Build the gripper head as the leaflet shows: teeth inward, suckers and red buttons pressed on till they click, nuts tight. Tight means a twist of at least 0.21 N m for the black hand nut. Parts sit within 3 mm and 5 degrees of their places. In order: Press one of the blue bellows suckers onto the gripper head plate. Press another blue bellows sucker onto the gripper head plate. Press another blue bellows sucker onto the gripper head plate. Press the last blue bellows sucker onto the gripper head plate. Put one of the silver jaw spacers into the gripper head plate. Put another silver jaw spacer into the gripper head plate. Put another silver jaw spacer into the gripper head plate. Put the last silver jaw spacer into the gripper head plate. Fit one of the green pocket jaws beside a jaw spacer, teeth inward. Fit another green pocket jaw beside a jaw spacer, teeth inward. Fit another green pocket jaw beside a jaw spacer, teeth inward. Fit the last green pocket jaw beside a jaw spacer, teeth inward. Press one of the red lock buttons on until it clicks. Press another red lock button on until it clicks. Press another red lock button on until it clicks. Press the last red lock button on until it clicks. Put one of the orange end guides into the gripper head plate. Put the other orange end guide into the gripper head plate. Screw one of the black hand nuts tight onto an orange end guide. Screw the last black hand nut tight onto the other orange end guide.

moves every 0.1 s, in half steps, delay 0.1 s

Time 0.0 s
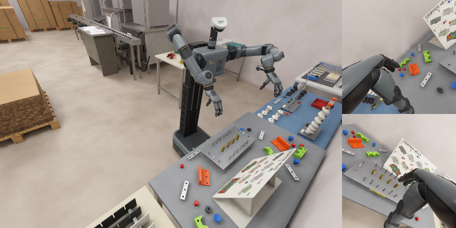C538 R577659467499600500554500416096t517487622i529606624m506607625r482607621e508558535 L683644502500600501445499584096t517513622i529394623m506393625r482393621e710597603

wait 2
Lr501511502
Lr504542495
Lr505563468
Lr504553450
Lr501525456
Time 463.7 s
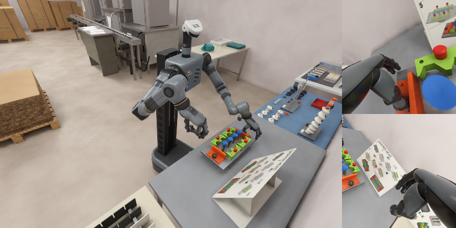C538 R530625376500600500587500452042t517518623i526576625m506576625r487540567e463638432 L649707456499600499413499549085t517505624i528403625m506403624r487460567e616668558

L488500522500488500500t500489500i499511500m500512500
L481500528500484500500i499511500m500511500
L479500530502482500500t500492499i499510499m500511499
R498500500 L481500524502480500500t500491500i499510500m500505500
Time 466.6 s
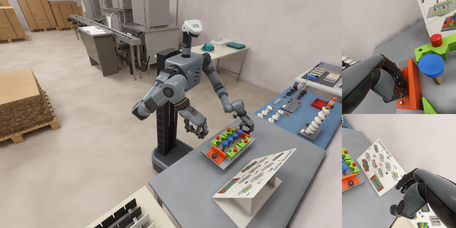C538 R530625376500600500587500452042t517518623i526576625m506576625r487540567e463638432 L643707464499600500422499562022t516475624i525436625m506437624r487460561e617670569

L498500498498576500500t504469489i499517494m500514494e543464543
L498500498498576500500r500499497
L498500498500576500500
L498498498498556500500r500499498
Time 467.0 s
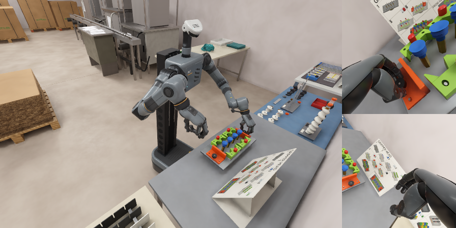C538 R530625376500600500587500452042t517518623i526576625m506576625r487540567e463638432 L643707464499600500461500592021t516475624i525436625m506438624r487459558e626661576

L500498498498524500500
hold
Lt505468488m500513494r500499499
Lt504470490
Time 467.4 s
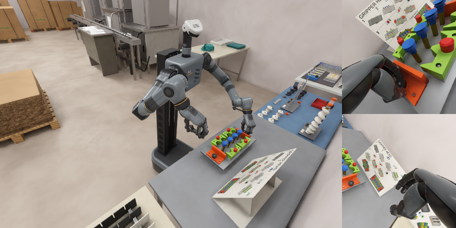C538 R530625376500600500587500452042t517518623i526576625m506576625r487540567e463638432 L643707464499600499478500598021t516475624i525436625m506438624r486458557e628659577

Lt502485497i499508498m500506498
Lt500501500i500499500m500500501r500501501
Lm500499500
Lt500501500i500498500m500498500
Lt500501500i500498500m500498499
Lt500502500i500496500m500497500
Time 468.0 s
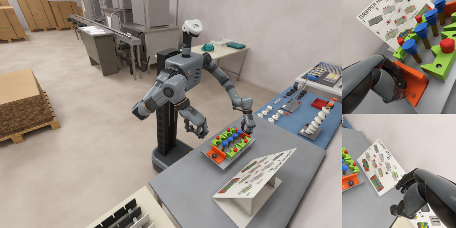C538 R530625376500600500587500451042t517518623i526576625m506576625r487540567e463638432 L643707463499600499478501598028t516479624i525434625m506436625r487459557e628659576

R502500500 L500500502t501506499i501491500m500490500r500501504
Lt501508499i501490500m500488500r500501505
Lt501505500r500501506
Lt500501500r500500505
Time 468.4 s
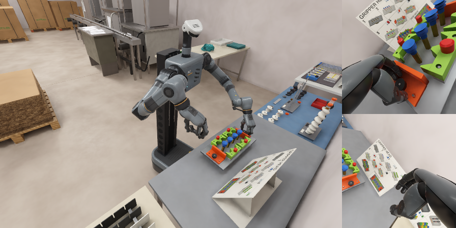C538 R530625376500600500587500451042t517518623i526576625m506576625r487540567e463638432 L643707464499600499478501597045t517486623i526425625m506424624r487460562e628659577

Lt500498500i500498500r500500504
L500500500i500498500
hold
Lr500500501
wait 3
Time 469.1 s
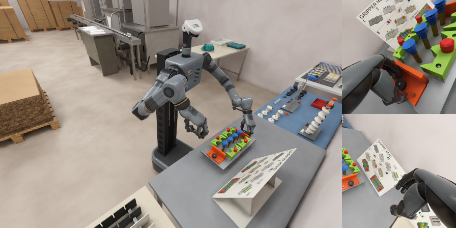C538 R530625376500600500587500452042t517518623i526576625m506576625r487540567e463638432 L643707464499600499478501597044t517484623i526423625m506423624r487460567e628659577

R498500500 L500500498500494500500i500499499
L500502498502460500500
L502502500502422500500m500499501
L502502502502402502500m500498501
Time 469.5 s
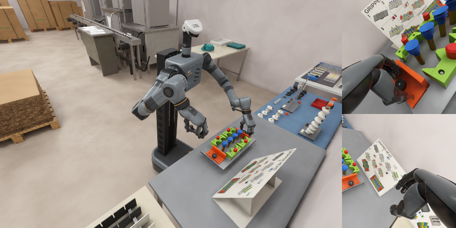C538 R530625376500600500587500452042t517518623i526576625m506576625r487540567e463638432 L643707464499600500451500587044t517484623i526422624m506424624r487460567e623664575

L502500500500398502500i500500501
R502500500 L502500502502398500500i500501501e451532433
L500500502502406498500m500501500
L500500500502440498500
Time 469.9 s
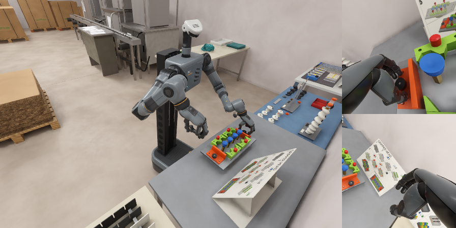C538 R530625376500600500587500451042t517518623i526576625m506576625r487540567e463638432 L643707464498600499405499533044t517484623i526423625m506422625r487460567e612672562

hold
hold
hold
Lt500497500i500503500m500503500
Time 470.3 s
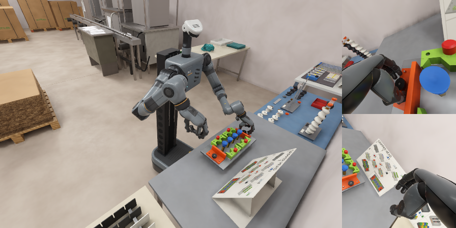C538 R530625376500600500587500452042t517518623i526576625m506576625r487540567e463638432 L644707464499600499403499523044t517484623i526423625m506423625r487460567e611672559

Lt500495500i499506500m500506500
R498500498
Lt500496500i499506500m500506500
Lt500497500i499506500m500506500
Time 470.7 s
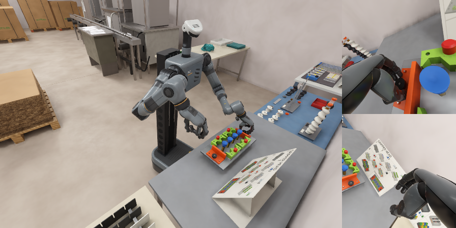C538 R530625375500600500587500452042t517518623i526576625m506576625r487540567e463638432 L643707464499600499403499524033t517479623i526429625m506429625r487460567e611672559

Lt500497500i499506500m500506500
Lt500496501i499506500m500506500
Lt500499500i499506500m500506500
Lt500496499i500504499m500503499
Lt501483495i499508497m500508496r500500498
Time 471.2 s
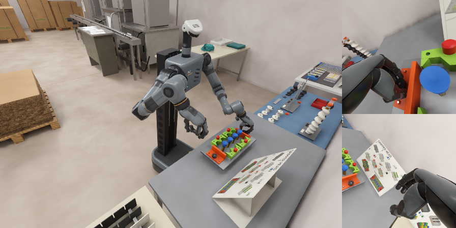C538 R530625375500600500587500452042t517518623i526576625m506576625r487540567e463638432 L644707464499600499403499524025t517477624i525436625m506436625r487460567e611672559

Lt503472491i499513495m500512494r500500497
Lt503469489i499515494m500514493
L500500500500502500500t503469489i499516494m500515493r500500497
L500500500500524500500r500500497
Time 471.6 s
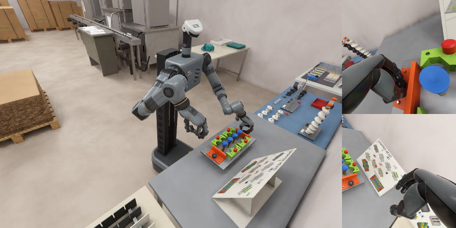C538 R530625375500600500587500452042t517518623i526576625m506576625r487540567e463638432 L643707464499600499403499524022t517475623i525437624m506437624r487460564e611672559

L500498500500548500500
R502500502 L500498502498558500500r500500497
L500498500498560500500e533482547
L500498500498560498500
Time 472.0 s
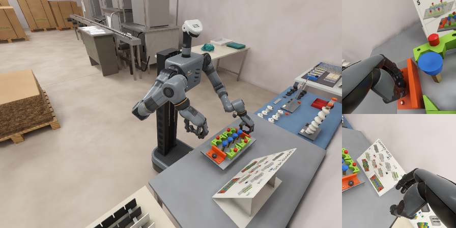C538 R530625376500600500587500452042t517518623i526576625m506576625r487540567e463638432 L643707464499600500423499564022t517475623i525437624m506437624r487460560e616670568

L500498500498560498500r500499497
L500498500500560500500
L500498500500560500500
L500498500498560500500
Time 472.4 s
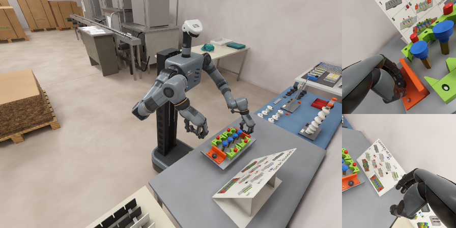C538 R530625376500600500587500452042t517518623i526576625m506576625r487540567e463638432 L643707464499600500452500588022t517475623i525437624m506437624r487459557e623664575

L500498500498556500500r500499499
L500498500498536500500
L500498498
R498500500 L500498498500504500500
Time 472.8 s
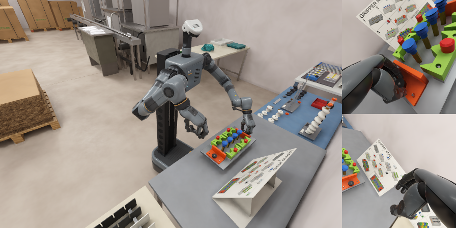C538 R530625376500600500587500452042t517518623i526576625m506576625r487540567e463638432 L643707464499600499477500597021t517475623i525437624m506437624r486458556e627660577

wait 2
Lt501477493i499512496m500511495
Lt500492499i500504499m500504499
Lt500501500i500499500m500499500
Lt500501500i500499500
Lt500501500i500498500m500498500
Lt500501500i500497500m500497500
Lt500504500i501493500m500493500r500501502
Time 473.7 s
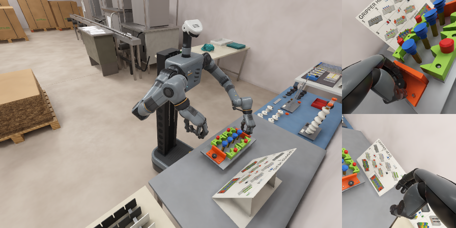C538 R530625376500600500587500452042t517518623i526576625m506576625r487540567e463638432 L643707463499600499478500598027t517478624i525435625m506435625r486458556e627659576

Lt500508499i501489500m500489500r500501505
Lt500508500r500502507
R502500500 L502500502t500503500r500501506
Lt500499500i500496500m500498500r500501505
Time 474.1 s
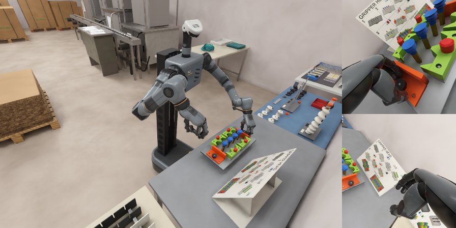C538 R530625376500600500587500452042t517518623i526576625m506576625r487540567e463638432 L643707464499600499478500598044t517486623i526426624m506425625r487460562e627659576

L500500500i500497500m500498500
Li500497500r500500502
hold
R498500500
L500500498m500498500r500500501
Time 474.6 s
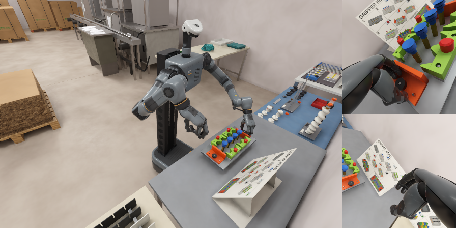C538 R530625376500600500587500452042t517518623i526576625m506576625r487540567e463638432 L643707464499600499478501598044t517484623i526423625m506423624r487460566e627659577

hold
L500500498500492500500
L500500498500458502500
L502502500502422502500m500498501
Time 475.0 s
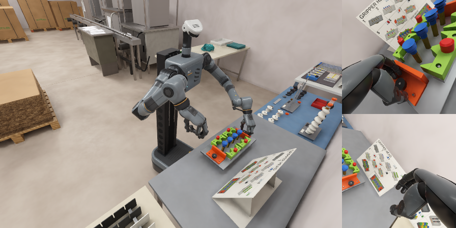C538 R530625376500600500587500452042t517518623i526576625m506576625r487540567e463638432 L643707464499600499466501594045t517484623i526422625m506423624r487460567e625662576

L502504500502404500500i500500501e451548463
L500502500502398500500i500501500
R502498500 L500500502502398500500m500501500
L504500504502404500500
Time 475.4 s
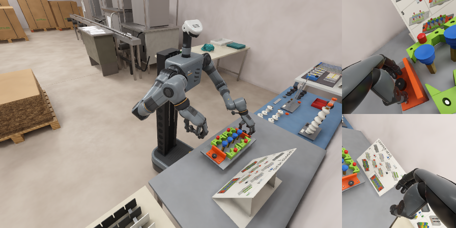C538 R530625376500600500587500451042t517518623i526576625m506576625r487540567e463638432 L643707464498600499412499548045t517484623i526424625m506422625r487460567e615671566

R502500500 L502500500502440498500
L500500500502476498500
hold
L500500502500500500500
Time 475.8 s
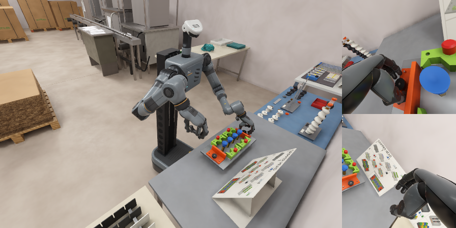C538 R530625375500600500587500451042t517518623i526576625m506576625r487540567e463638432 L644707464499600499403499523045t517484623i526423624m506423625r487460567e610672559

hold
Lt500498500i500502500m500503499
Lt500495500i500505500m500506499
R498500500 L498500500m500505500
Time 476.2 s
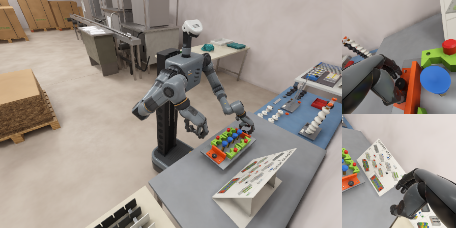C538 R530625376500600500587500452042t517518623i526576625m506576625r487540567e463638432 L644707464499600499403499523043t517483623i526424624m506424624r487460567e610672559

Li500504500m500504500
Lt500497500i500504500m500504500
Lt499497500i500504500m500505500
Li500504500
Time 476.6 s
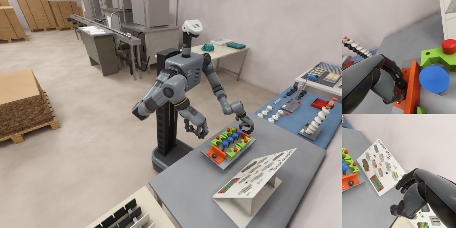C538 R530625376500600500587500452042t517518623i526576625m506576625r487540567e463638432 L643707464499600499403499523032t517478623i526429624m506430624r487460567e610673559

Lt500497500i500504500m500504500
Lt500497500i500504500m500505500
Lt500496500i500504500
Li500502499m500502499
L500500500t502484496i499507498m500506497r500500498
Lt503473491i499513496m500511495r500500497
Lt503470489i499514495m500513494
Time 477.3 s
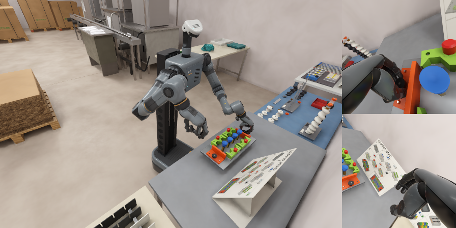C538 R530625376500600500587500452042t517518623i526576625m506576625r487540567e463638432 L643707464499600499403499523023t517475623i525434624m506435624r487460566e610673559

L502498500500504500500t503470489i499516495m500514494r500500497
L502498500500524500500r500500497e518492522
L502498498500548500500r500500497
L500498498498558500500r500500497
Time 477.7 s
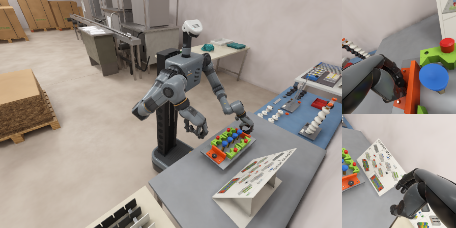C538 R530625375500600500587500452042t517518623i526576625m506576625r487540567e463638432 L643707464499600500406499534022t517474623i525435624m506436624r487460562e613671563

L500498498498560498500
L500498498498562498500m500513495r500499497
L500498496498562500500e537474539
L498498496498562500500
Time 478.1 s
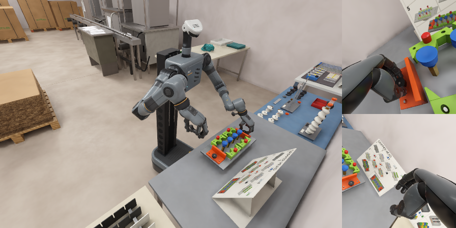C538 R530625376500600500587500452042t517518623i526576625m506576625r487540567e463638432 L643707464499600500429500571021t519473623i525434624m506437624r487459559e620668572

L498498496498564500500t499471489r500499498
L496498496498564500500
L496498496498558500500
L500498498500536500500
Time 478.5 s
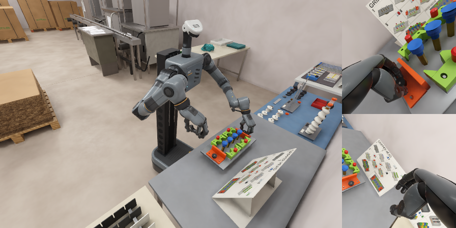C538 R530625376500600500587500452042t517518623i526576625m506576625r487540567e463638432 L643707464499600499471500596020t522473623i525436624m506437624r487458556e627661576

L502498498500516500500t495471489i499513496r500499500
hold
hold
R502500500 L502498500t495478493i499510497m500510496
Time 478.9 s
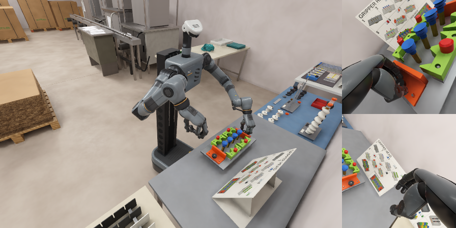C538 R530625376500600500587500451042t517518623i526576625m506576625r487540567e463638432 L643707464499600500477500597020t522473623i525437624m506437624r486457556e628659576

Lt498492498i500503499m500503499
Lt500501500i500499500m500499500
Lt500501500
L502500500t499502500i500498500m500498500
Lt499502500i500498500m500498500
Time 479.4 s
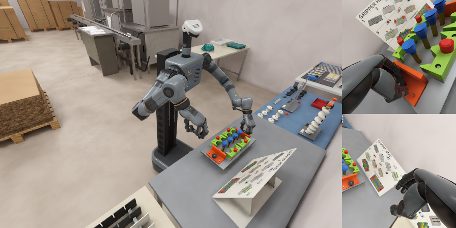C538 R530625376500600500587500451042t517518623i526576625m506576625r487540567e463638432 L643707464499600499478500598025t523476623i525434624m506435624r486457556e628659576

L502500500500500500500t498505500i501494500m500493500r500501501
R502500500 Lt496509500i501490500m500489500r500501505
Lt494510500i501491500r500503507
Lt496504500r500502507
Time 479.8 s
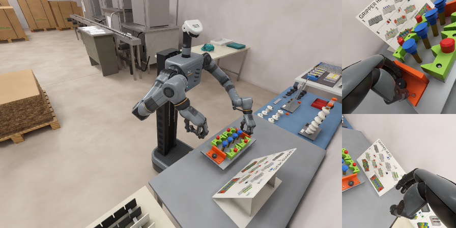C538 R531625376500600500587500452042t517518623i526576625m506576625r487540567e463638431 L643707464499600499478500598044t518485624i526425624m506426624r487460562e628659576

Lt498500500m500496500r500501505
Lt499498500i500498500r500500503
R498500500
L498500498m500497501r500500501
hold
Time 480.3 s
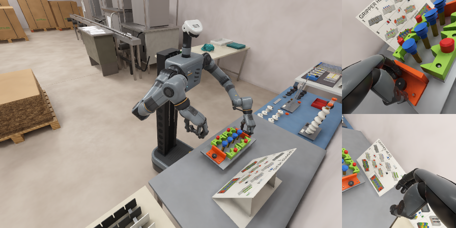C538 R530625376500600500587500452042t517518623i526576625m506576625r487540567e463638432 L643707464499600499478500597044t517484624i526424624m506424624r487460566e628659577

Li500498501
Lm500497501
L500500498500494500500
L500502500500464500500i500499500
L502502500502428500500
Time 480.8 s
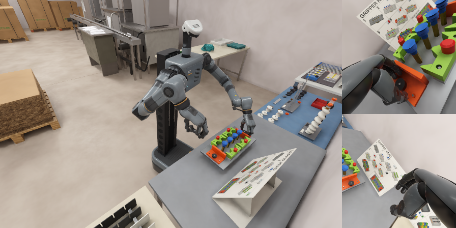C538 R530625376500600500587500452042t517518623i526576625m506576625r487540567e463638432 L642707463499600499468501595045t517484624i526422625m506423625r487460566e626661576

L506502502502410500500
R504500500 L504502502500414502500i500501500
L504502502500444500500m500500501
Lm500502500
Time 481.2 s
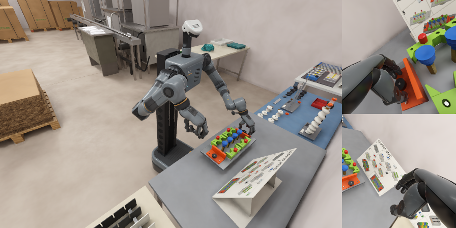C538 R530625376500600500587500451042t517518623i526576625m506576625r487540567e463638432 L643707464498600499423500563045t517484624i526424625m506421625r487460566e617670570

hold
Li500499499
hold
hold
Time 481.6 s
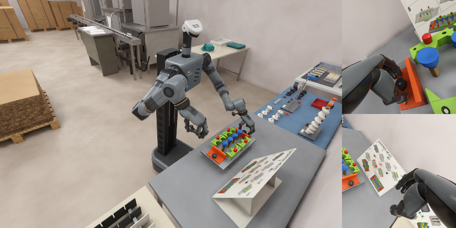C538 R530625376500600500587500452042t517518623i526576625m506576625r487540567e463638432 L644707464499600499422500562044t517484624i526424624m506423625r487460566e617670569

L498500498
Li500498500
R498500500 L498502498
Li500499500
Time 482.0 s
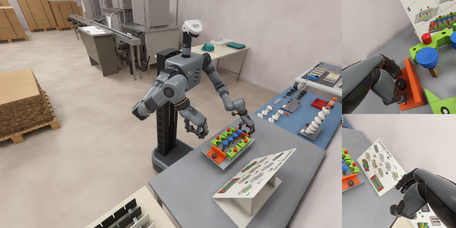C538 R530625376500600500587500452042t517518623i526576625m506576625r487540567e463638432 L643707464499600499422500562045t517484624i526423624m506423625r487460566e617670569

Li500499501
hold
Lt500495500i500504501m500506500
Li500505500
Lt500495500i499505500m500506500
Lt500496500i499506500m500506500
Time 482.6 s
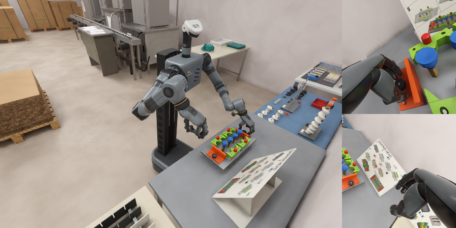C538 R530625376500600500587500452042t517518623i526576625m506576625r487540567e463638432 L643707463499600499422500562036t517480624i526427625m506428625r487460566e617670569

Lt500496500i499505500m500506500
Lt500496500i499506500m500506500
Lt500501500i499506500m500506500
Li499506500m500506500
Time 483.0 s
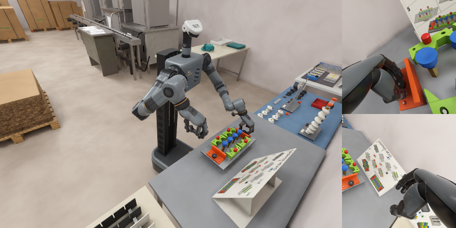C538 R530625376500600500587500452042t517518623i526576625m506576625r487540567e463638432 L643707463499600499422500562027t517478624i525434625m506434625r487460566e617670569

Lt500498500i500501500m500502499
Lt501485497i500505498m500506497r500500499
R502498500 L500500502t502473493i499510496m500510495r500500497
Lt504467488i499515494m500514493
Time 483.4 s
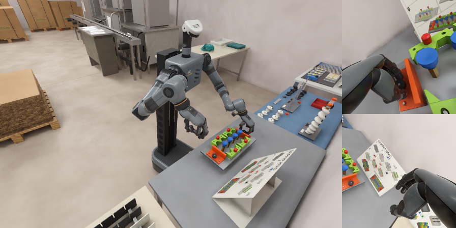C538 R530625376500600500587500452042t517518623i526576625m506576625r487540567e463638432 L643707463499600499422500562024t516477624i525436625m506436625r487460566e617670569

L500498500500512500500t504469489m500515493r500500497
L500498500500536500500t504468489i499516495m500516493r500500497e524480523
R500500502 L500498500500554500500
L500498498498562500500t502469489r500500497
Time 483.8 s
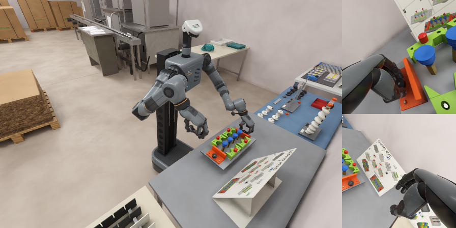C538 R531625376500600500587500452042t517518623i526576625m506576625r487540567e463638432 L643707464499600500438499578021t520475624i525436625m506438624r487460561e621666573

R498500500 L498498496498562500500
L496498496498562500500t497469489i499517494m500513494r500499497
L498498498500548500500
L502498500500524500500
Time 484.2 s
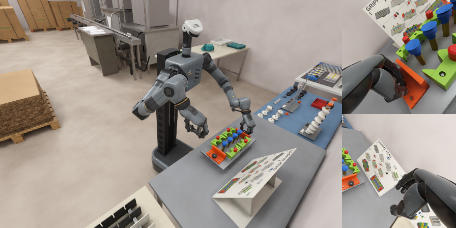C538 R530625376500600500587500452042t517518623i526576625m506576625r487540567e463638432 L643707463499600499472500596019t522474624i525438624m506438624r487459559e627660576

Lt495470488i499513495m500514494r500499499
hold
hold
R502500500 Lt497484496i500507498m500507497
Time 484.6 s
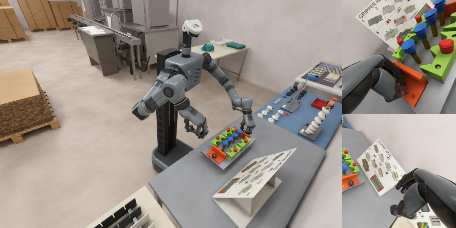C538 R530625376500600500587500451042t517518623i526576625m506576625r487540567e463638432 L643707463499600499477500597020t522474623i525438624m506438624r487458557e628659576

Lt500500501i500501500m500501500
L504498502t500501500i500499500m500499500r500501500
Lt499501500i500498500m500498500
L502500502t499501500i500498500m500498500
Lt499502500i500498500m500497500
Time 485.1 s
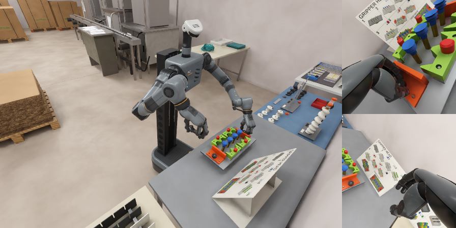C538 R530625376500600500587500451042t517518623i526576625m506576625r487540567e463638432 L643707463499600499478500597026t523478624i525435625m506435625r487459557e628659576

Lt497507499i501490500m500490500r500500504
Lt494510499i501488500m500488500r500501506
Lt495507499
Lt497501500r500500505
Li500497500m500497500r500500504
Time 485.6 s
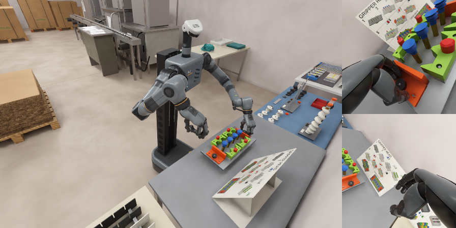C538 R530625376500600500587500452042t517518623i526576625m506576625r487540567e463638432 L643707464498600499478500597044t518486623i526425625m506425624r487460564e628659576

R498500500 L498500498t499498500i500497500m500497500
Lt499499500m500497500
Lm500497501
Li500497500m500497501
Lm500497501
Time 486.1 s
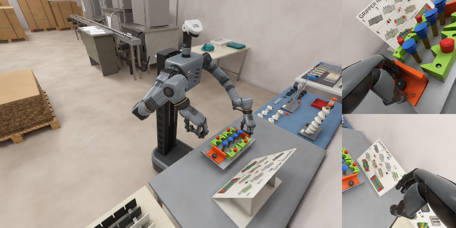C538 R530625376500600500587500452042t517518623i526576625m506576625r487540567e463638432 L643707464499600499478500597044t517484623i526424625m506424624r487460566e628659576

Li500497500
L498488498m500496501
L498466500
L496442508m500499500
L494422518m500502499
L491412528i500501500
